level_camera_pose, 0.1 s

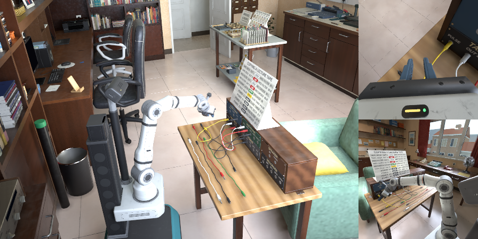R 148 1023 1978, 31 76 57, 87 0 -49, 24. Camera 1862, -3 47 88, 100 7 0
R537756745531576557587500451024

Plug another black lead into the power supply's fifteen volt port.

R533755745522576561594499466024
